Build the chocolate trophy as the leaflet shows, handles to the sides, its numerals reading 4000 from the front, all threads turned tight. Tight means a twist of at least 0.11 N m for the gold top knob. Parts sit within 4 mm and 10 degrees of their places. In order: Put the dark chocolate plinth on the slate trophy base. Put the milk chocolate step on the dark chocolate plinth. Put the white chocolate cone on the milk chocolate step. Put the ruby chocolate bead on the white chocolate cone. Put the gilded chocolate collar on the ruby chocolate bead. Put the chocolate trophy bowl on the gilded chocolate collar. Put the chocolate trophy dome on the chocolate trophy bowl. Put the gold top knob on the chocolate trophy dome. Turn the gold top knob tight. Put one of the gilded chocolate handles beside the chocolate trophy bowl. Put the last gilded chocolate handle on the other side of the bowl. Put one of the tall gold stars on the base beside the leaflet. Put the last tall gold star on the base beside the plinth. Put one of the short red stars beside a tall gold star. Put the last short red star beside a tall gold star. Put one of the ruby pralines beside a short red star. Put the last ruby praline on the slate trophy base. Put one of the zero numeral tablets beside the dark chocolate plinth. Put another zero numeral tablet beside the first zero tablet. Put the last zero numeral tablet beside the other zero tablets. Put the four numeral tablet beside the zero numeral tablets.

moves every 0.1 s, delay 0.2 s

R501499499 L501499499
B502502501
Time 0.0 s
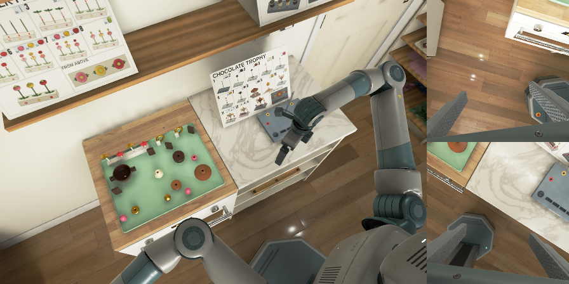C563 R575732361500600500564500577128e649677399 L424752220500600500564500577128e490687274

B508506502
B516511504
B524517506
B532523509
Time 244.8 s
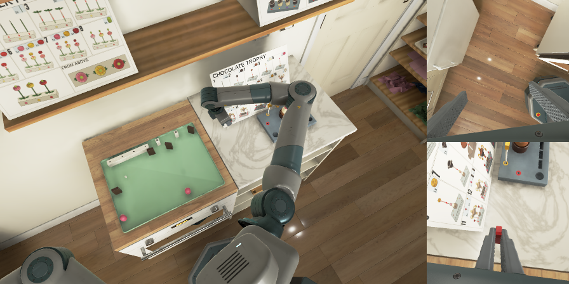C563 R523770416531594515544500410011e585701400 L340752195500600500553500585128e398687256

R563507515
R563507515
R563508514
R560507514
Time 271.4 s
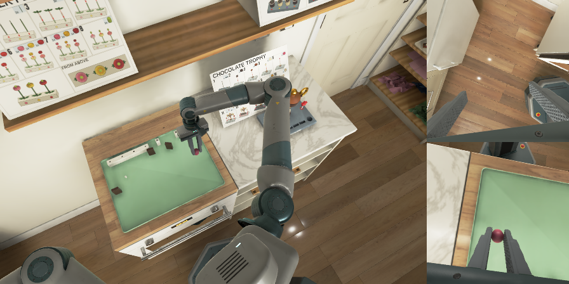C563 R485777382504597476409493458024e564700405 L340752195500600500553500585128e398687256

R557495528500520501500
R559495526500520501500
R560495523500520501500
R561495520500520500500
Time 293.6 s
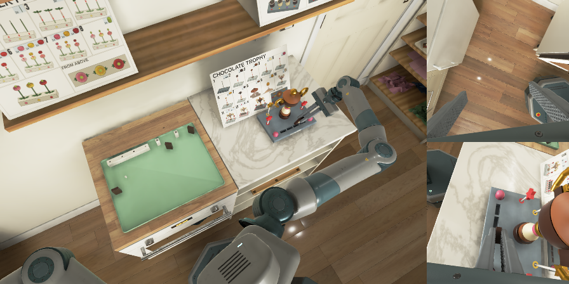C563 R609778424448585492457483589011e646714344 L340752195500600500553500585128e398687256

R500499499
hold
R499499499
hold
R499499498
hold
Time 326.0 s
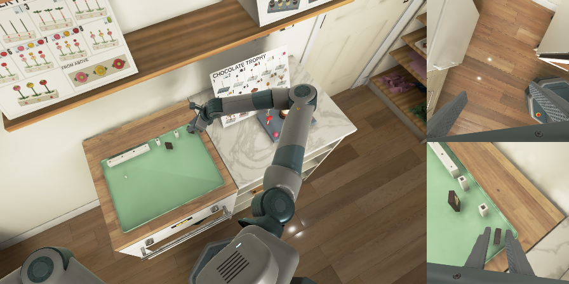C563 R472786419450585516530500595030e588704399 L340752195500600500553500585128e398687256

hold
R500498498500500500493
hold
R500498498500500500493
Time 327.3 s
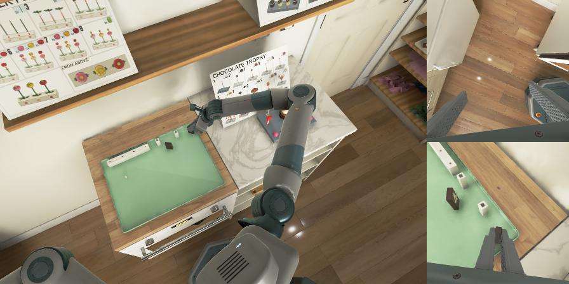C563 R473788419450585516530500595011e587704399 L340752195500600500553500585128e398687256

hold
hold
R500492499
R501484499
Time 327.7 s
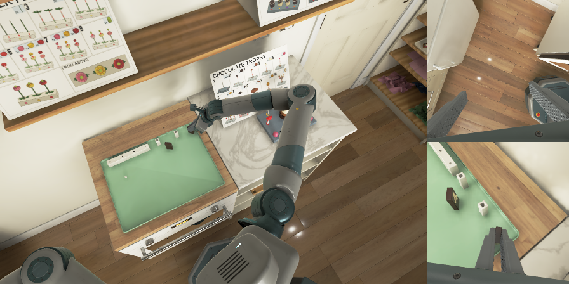C563 R473788419450585516530500595011e587704399 L340752195500600500553500585128e398687256

R505475499
R512472499500501500500
R525472499500504501500
R537474500500508501500
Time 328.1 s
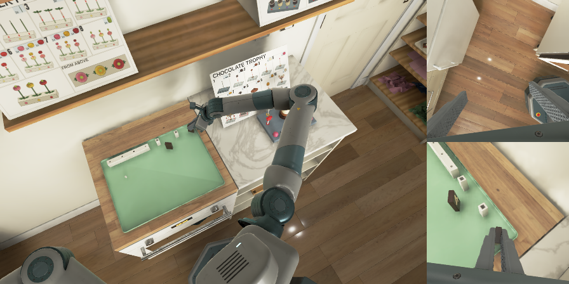C563 R473784419450585516530500595011e589704398 L340752195500600500553500585128e398687257

R543478502499514501500
R543482503499519501500
R539486503499522501500e527515482
R536488503499523501500
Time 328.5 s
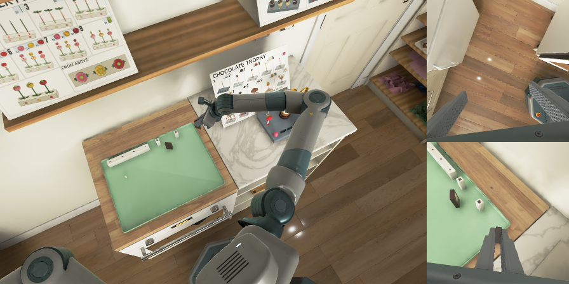C563 R484775419450584520539501592011e601707392 L340752195500600500553500585128e398687256

R535489503499523501500
R536490502499523501500
R536490502499522502500
R537489502500523502500
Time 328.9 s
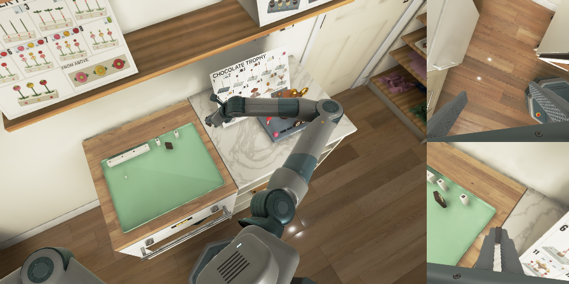C563 R497770421456584532562503578011e611712386 L340752195500600500553500585128e398687256

R537489502500523502500
R537489502500523501500e513511488
R536490501500523501500
R537490501500523501500
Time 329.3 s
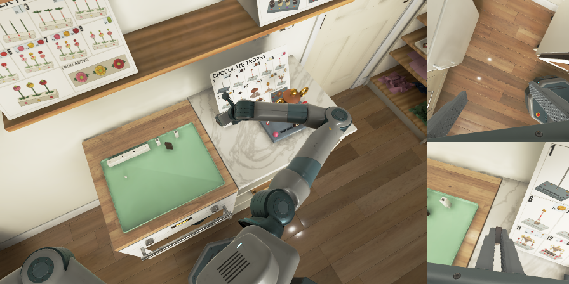C563 R510767422465583543581505558011e618716380 L340752195500600500553500585128e398687256

R537490501500523502500
R538490500500523502500
R537490500500523501500e507505493
R537490500501523501500e507506493
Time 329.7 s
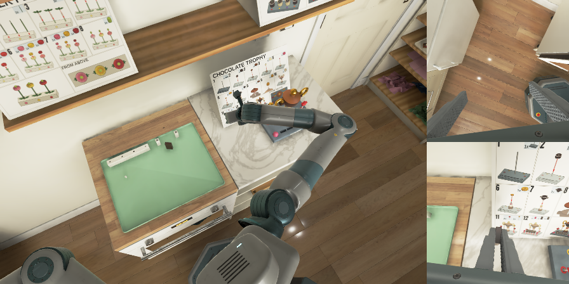C563 R523764422476583551594507533011e623720375 L340752195500600500553500585128e398687256

R537490500501523501500e505506494
R538491499501523501500e506506493
R539491499501523501500e504505494
R539493498501523501500e507503493
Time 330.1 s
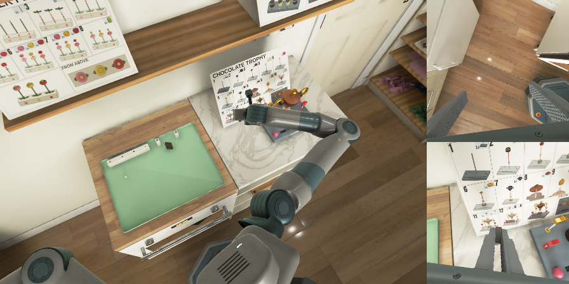C563 R537761423489582556599509506011e626722371 L340752195500600500553500585128e398687256

R539494498501523501500e509494493
R539495497501523501500e510485493
R539498496501523501500e512478492
R539500495502523501500e510477492
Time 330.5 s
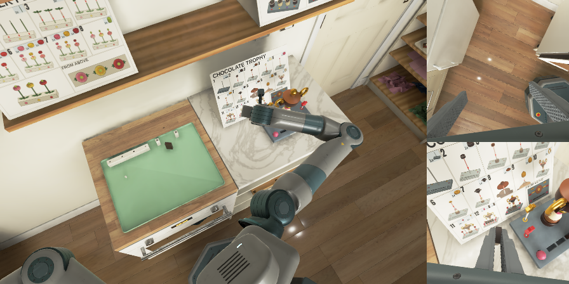C563 R550758422504581558597511478011e629724368 L340752195500600500553500585128e398687256

R539502494502523500500e509474493
R538504494502523500500e510473493
R537508493502523500500e508473494
R535511492502523501500e506473495
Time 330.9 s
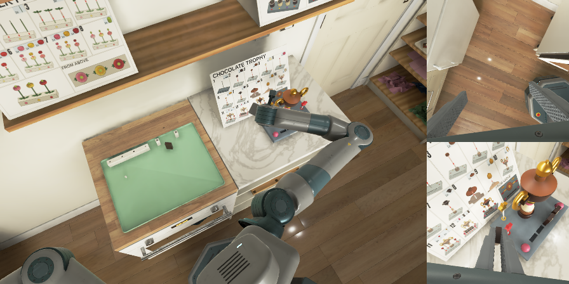C563 R564759421519581556587513452011e633716364 L340752195500600500553500585128e398687256

R534514492502522501500e503471497 Le500501500
R534516492501522501500e501469498
R535517493501522500500e499474500
R537519495502522500500e501485498
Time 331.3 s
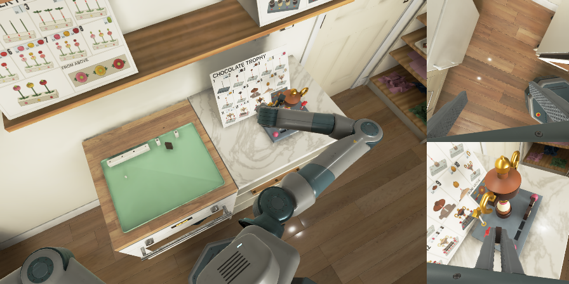C563 R577763419533580551570515430011e636706361 L340752195500600500553500585128e398687256

R540524499502519500500e505496493
R542527504501514500500
R538525506501508500500
R530520505
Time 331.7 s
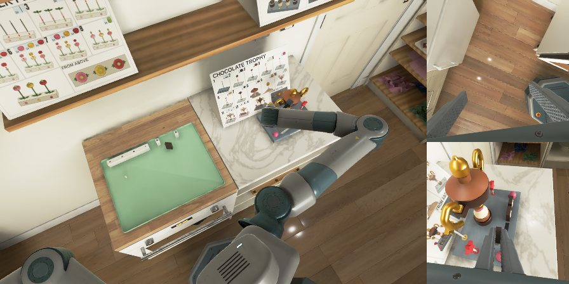C563 R589770417545579542549517415011e637700360 L340752195500600500553500585128e398687256

R518511503
hold
hold
hold
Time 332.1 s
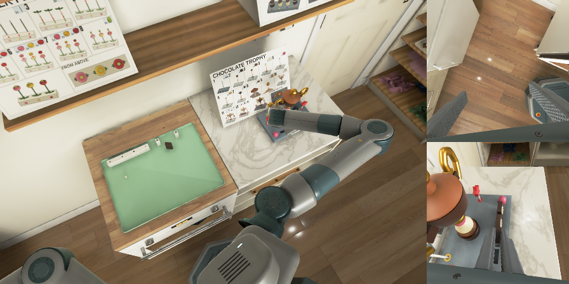C563 R601778419548579539543517411011e640699355 L340752195500600500553500585128e398687256

R500499498
hold
R500501498
R499504498
R499506498
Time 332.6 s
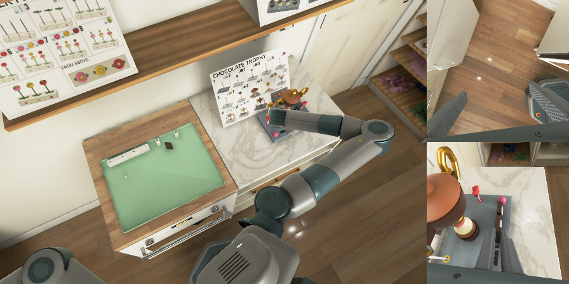C563 R601778420548579539543517411011e640699355 L340752195500600500553500585128e398687256

R499507498499500500500
R500505499
R500504499
R500502499
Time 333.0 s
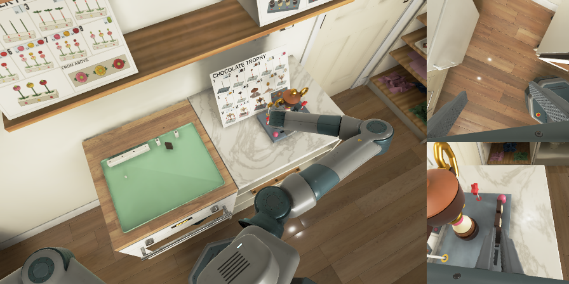C563 R601781419548579539543517411011e639699356 L340752195500600500553500585128e398687256

R500502498
hold
R500501498
R500500497
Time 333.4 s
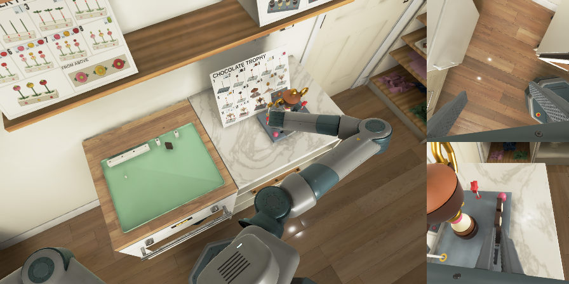C563 R601782419548579538543517411011e639699357 L340752195500600500553500585128e398687256

R500500496
R500501497499500500500
R500502498497500501500
R500504501493500501500e496503506
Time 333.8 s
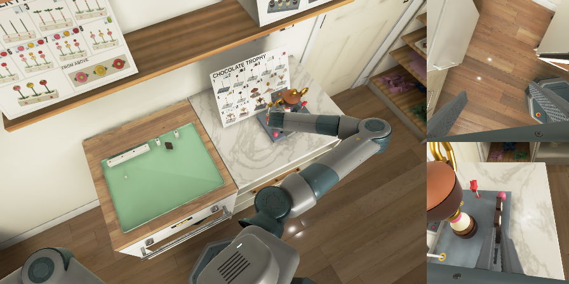C563 R600783419548579538543517411011e639699357 L340752195500600500553500585128e398687256

R500505502489500501500e495504508
R500506503489499500500
R499506502491499500500
R499504500
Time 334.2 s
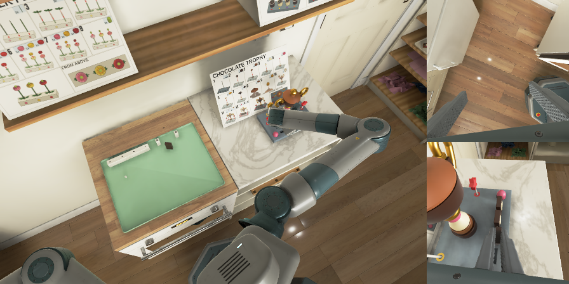C563 R601784420548581533543511410011e638700358 L340752195500600500553500585128e398687256

hold
hold
R500500499499500501510
R500500499499500501509
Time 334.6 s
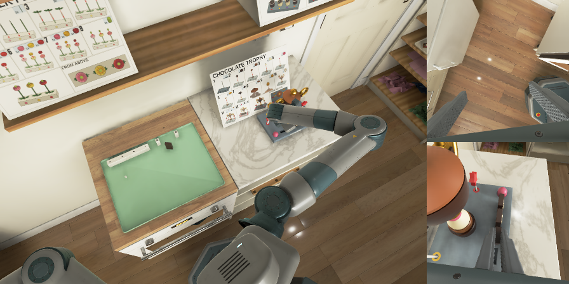C563 R601786421548584527543504410011e637700361 L340752195500600500553500585128e398687256

R500499499
R500498499500500500500
hold
hold
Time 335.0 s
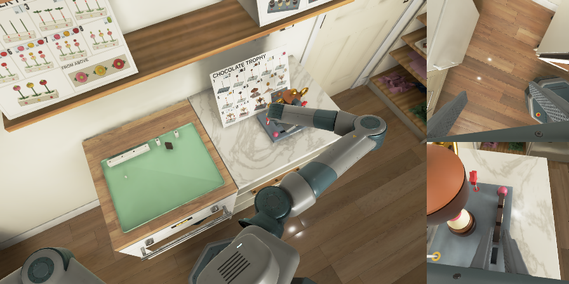C563 R600786421547584526543504410020e636700361 L340752195500600500553500585128e398687256

hold
hold
R491497494
R479495490
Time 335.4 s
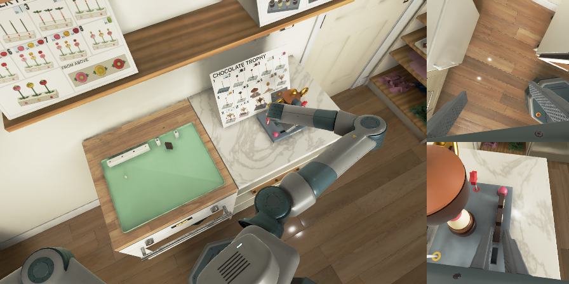C563 R600786421548584526543504410020e636700361 L340752195500600500553500585128e398687256

R464493484500499500500
R455491480499498500500e479506526
R450490477495493500500e475508528
R449490477491487500500e475508527
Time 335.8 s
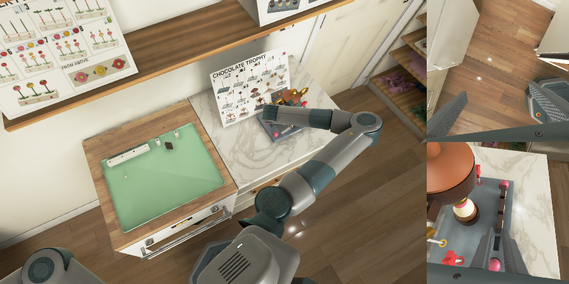C563 R592785417547584527544504410020e634700364 L340752195500600500553500585128e398687256

R454492479489483500500e476506524
R460493481488481500510e479505520
R464493483488480500500
R465494484488480500500
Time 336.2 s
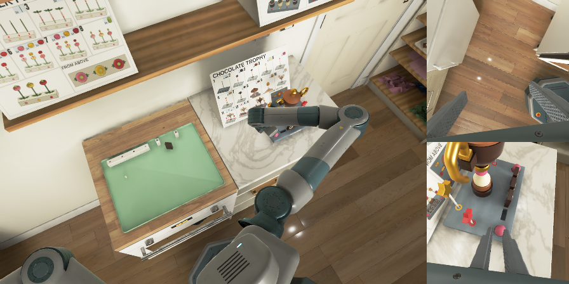C563 R574782410543587525557495418020e626703373 L340752195500600500553500585128e398687256

R466494485489480500500
R465495485489479501500
R465495486489479501500
R465495486490479501500
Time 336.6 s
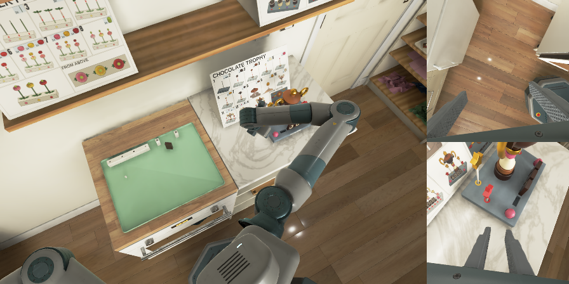C563 R562780405537590523576485437030e620703379 L340752195500600500553500585128e398687256

R464495487490479501500
R464495488491479501500
R463495489491479502500
R463496489491478502500
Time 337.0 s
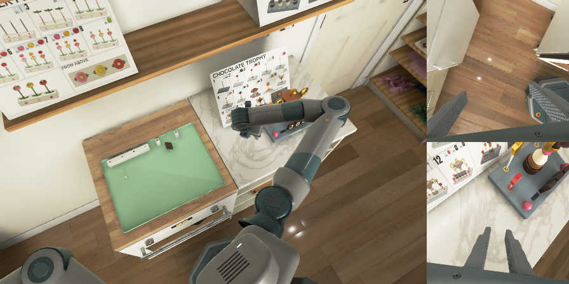C563 R549779401531593520590479461030e614704384 L340752195500600500553500585128e398687256

R463497490492478502500
R463497491492478502500
R463497492493478502500
R463497492493478502500
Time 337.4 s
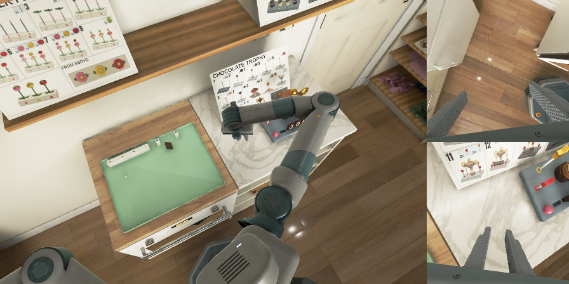C563 R536778398524596517597478488030e605705390 L340752195500600500553500585128e398687256

R462497493494478503500
R462497493494478503500
R463498494494478503500
R462498494495477503500
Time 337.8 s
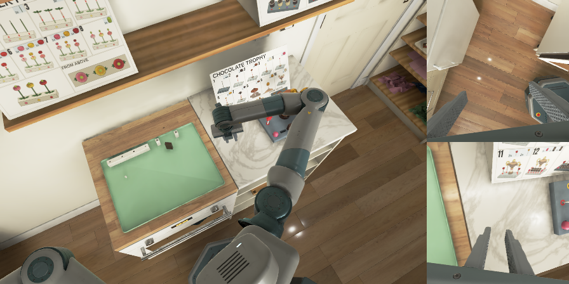C563 R522777396517597515597481517030e596706395 L340752195500600500553500585128e398687257

R462499495495477503500
R462499496496477504500
R462499497496478504500e473499509
R463499498497478504500e474497509
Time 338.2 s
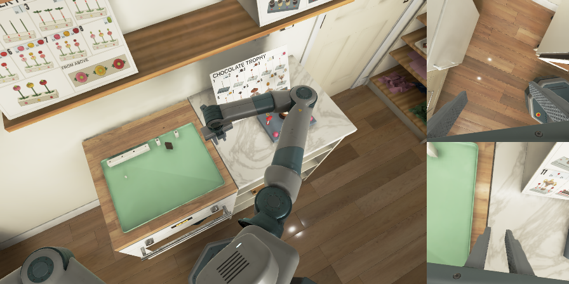C563 R509777395510599512589486544030e587706399 L340752195500600500553500585128e398687257

R462499498497477504500e473497508
R462500498497477504500e475500507
R462500499498477504500e474502506
R462500499498477505500
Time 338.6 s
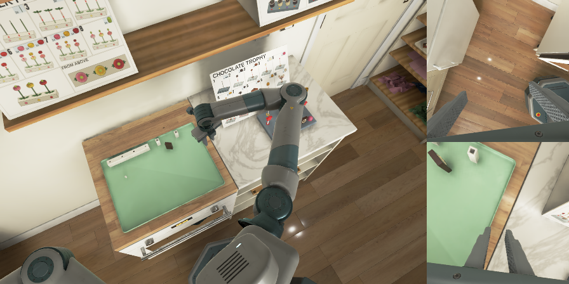C563 R495777394503600509573492568030e579706402 L340752195500600500553500585128e398687257

R462500500499477505500
R462500499499477505500
R462500499500478505500
R462500500500478505500
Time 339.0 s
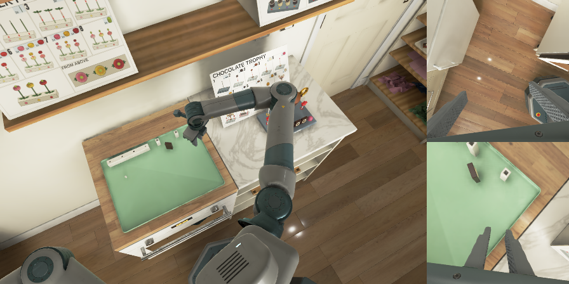C563 R481777395495600506552497586030e570707404 L340752195500600500553500585128e398687257

R461500500500477506500
R459500500501478506500
R454500500501480505500
R449500500501484504500
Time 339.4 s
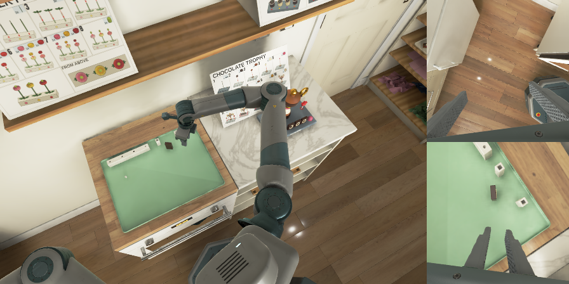C563 R467778395488599503526500597030e561708405 L340752195500600500553500585128e398687257

R453500500501490503500e458502500
R462500499e464500499
R478499499
hold
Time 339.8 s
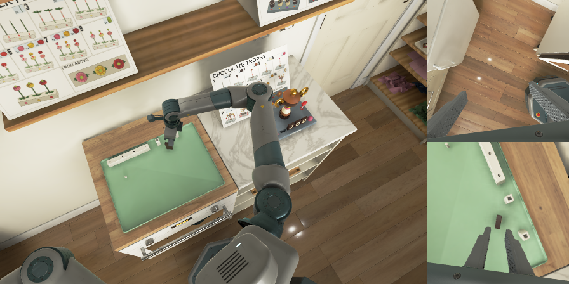C563 R451779396484599501508500600030e548709406 L340752195500600500553500585128e398687257

R499498499
hold
hold
R500506499
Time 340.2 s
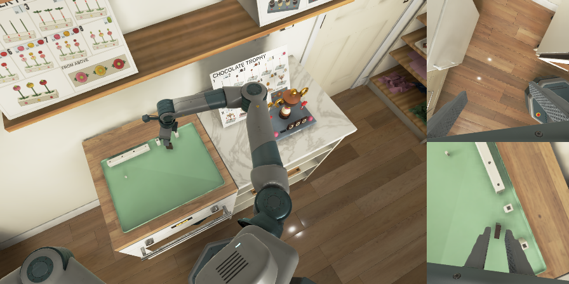C563 R447778396483599501508500600030e543709406 L340752195500600500553500585128e398687257

R500512499
R500518499
R500518499500501500500
R501518499
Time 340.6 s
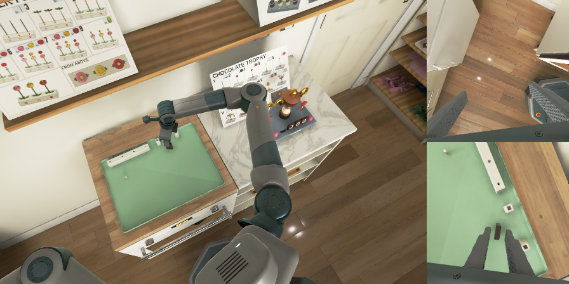C563 R447781396483599501508500600030e543709406 L340752195500600500553500585128e398687257

R501514499
R501509499
hold
hold
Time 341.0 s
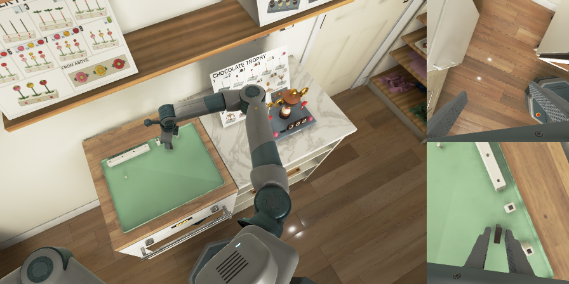C563 R447787396483599501509500600030e542712406 L340752195500600500553500585128e398687257

R500498499500500500493
hold
R500498499500500500493
hold
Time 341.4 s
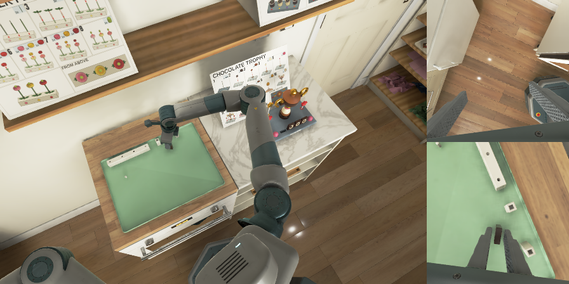C563 R447788396483599501509500600023e542713406 L340752195500600500553500585128e398687257

R501499499500500501493
hold
R501499499500500500496
hold
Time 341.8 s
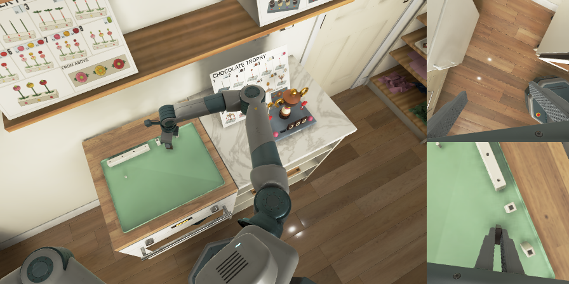C563 R447788396483598501509500600012e542713406 L340752195500600500553500585128e398687257

R500499499501500500496
hold
hold
R501499499500500500500
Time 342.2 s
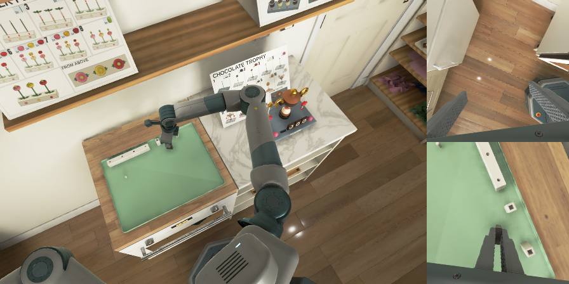C563 R447788396483599502509500600011e543713406 L340752195500600500553500585128e398687257

R501499499
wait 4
R501499499
hold
hold
R501491499
R503484499
R509478500
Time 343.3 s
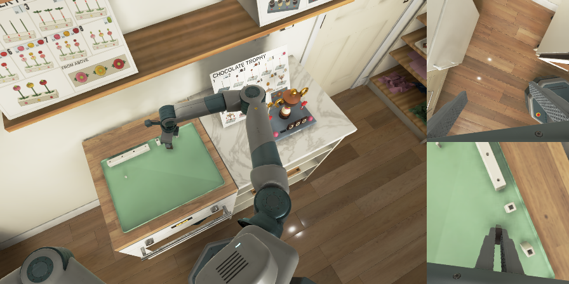C563 R447788396483598502509500600011e543713406 L340752195500600500553500585128e398687257

R518477500
R533480502500504500500
R545484504499508500500
R550488505498515500500
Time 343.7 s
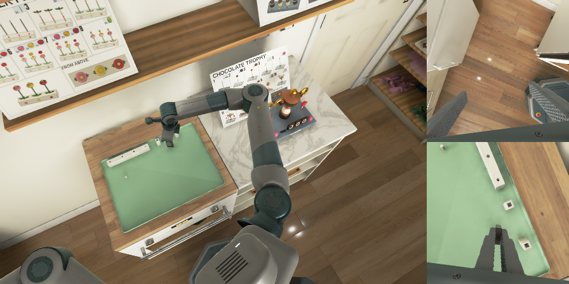C563 R449782397483598502509500600011e546710406 L340752195500600500553500585128e398687257

R548491505498519501500
R543493505498522501500
R540495504499523501500
R538495504499523500500
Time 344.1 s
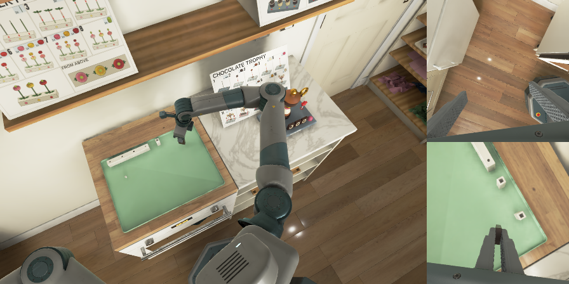C563 R465777398482598503524501597011e562708405 L340752195500600500553500585128e398687257

R538495504499524501500
R538495504499524501500
R538495504499523501500
R538496504499523501500
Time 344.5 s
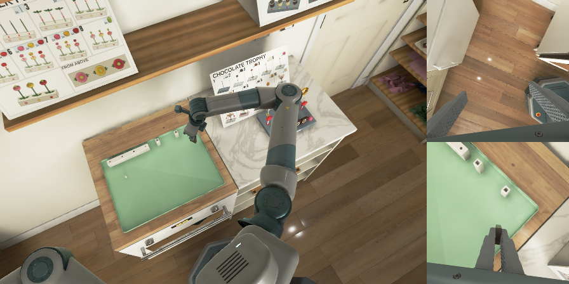C563 R479776400482598507550503586011e576707403 L340752195500600500553500585128e398687256

R538496504499523501500
R538496504499523502500
R538496504500523502500
R539496504500523501500
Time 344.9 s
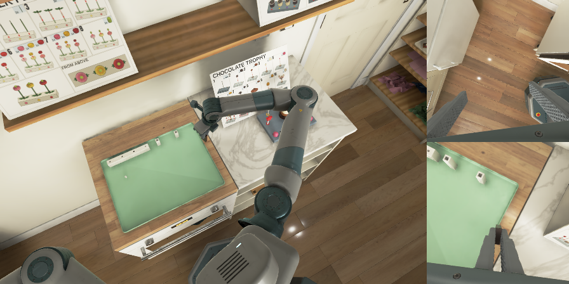C563 R493775402483598511573505568011e589706398 L340752195500600500553500585128e398687256

R539496504500524501500
R538496504500523501500
R538496504500523502500e530498483
R539496504500523502500e531500482
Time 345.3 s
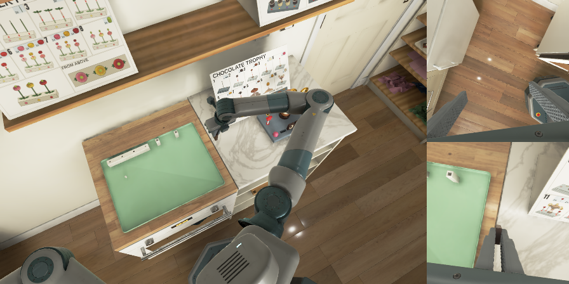C563 R506774403485598515589507545011e602704392 L340752195500600500553500585128e398687256

R539496504500524501500
R539496504501524501500
R539496504501523501500
R539496504501523501500
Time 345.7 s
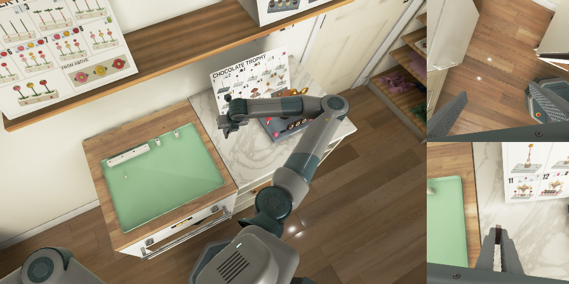C563 R520773405487597519598509518011e613704385 L340752195500600500553500585128e398687256

R539496504501523501500
R539496504501523501500
R539496504501523501500e524501478
R540496503501524501500
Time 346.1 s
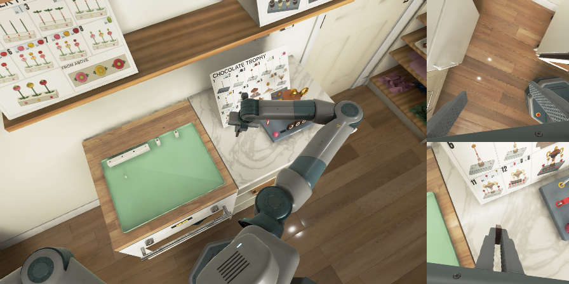C563 R533772407492597523599511489011e623703377 L340752195500600500553500585128e398687256

R540497503502524501500
R540497503502524501500
R540497504502523501500
R540497504502523501500e517501478
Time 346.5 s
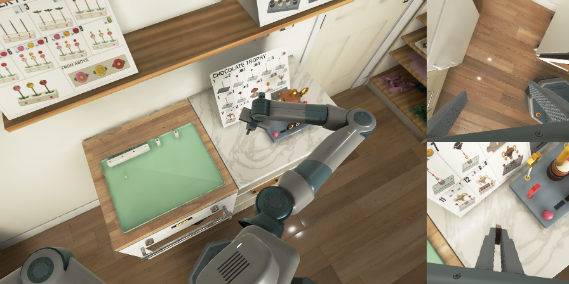C563 R547771408498597526591513461011e631703368 L340752195500600500553500585128e398687256

R540498504502523500500
R539498504502523500500
R540499504502524500500
R541499504502524500500e513502481
